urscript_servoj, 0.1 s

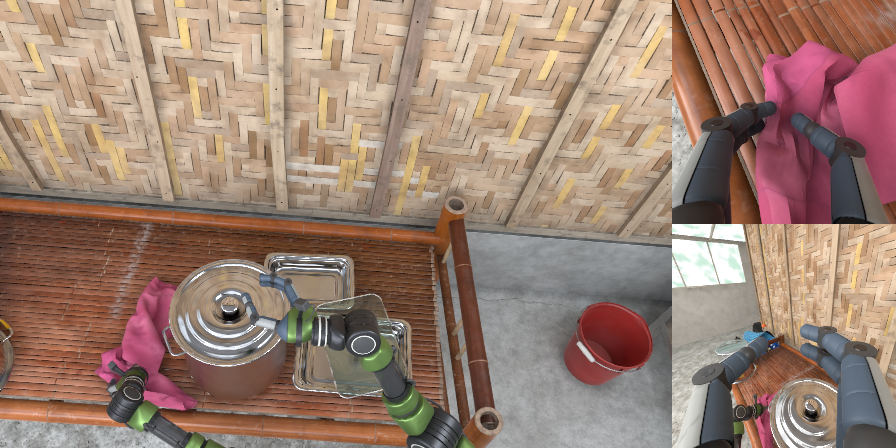R joints -59 109 36 41 -60 66, 450 495 693, 59 81 4, 81 -59 0, 35, tips 0 -27 146, 12 26 147, -12 26 146. L joints 66 62 47 45 -79 72, 493 931 23, 32 53 -78, 86 -51 0, 22, tips 0 17 145, 12 -17 146, -12 -29 147. Torso joints 10. Camera -176 384 1783, 60 -3 -80, 4 -100 7
servoj([-1.0324, 1.8966, 0.6301, 0.7168, -1.0435, 1.1574]) # right
rq_move(184) # right
set_thumb([0.000, -0.027, 0.146]) # right
set_index([0.012, 0.026, 0.147]) # right
set_middle([-0.012, 0.026, 0.146]) # right
servoj([1.1490, 1.0805, 0.8135, 0.7810, -1.3835, 1.2560]) # left
rq_move(210) # left
set_thumb([0.000, 0.017, 0.145]) # left
set_index([0.012, -0.017, 0.146]) # left
set_middle([-0.012, -0.029, 0.147]) # left
set_torso([0.010])

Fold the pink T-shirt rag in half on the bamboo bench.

servoj([-1.0326, 1.8988, 0.6250, 0.7179, -1.0415, 1.1554]) # right
rq_move(185) # right
set_thumb([0.000, -0.026, 0.146]) # right
set_index([0.012, 0.027, 0.147]) # right
set_middle([-0.012, 0.026, 0.147]) # right
servoj([1.1429, 1.0773, 0.8102, 0.7842, -1.3763, 1.2606]) # left
rq_move(222) # left
set_thumb([0.000, 0.013, 0.145]) # left
set_index([0.012, -0.013, 0.146]) # left
set_middle([-0.012, -0.027, 0.146]) # left
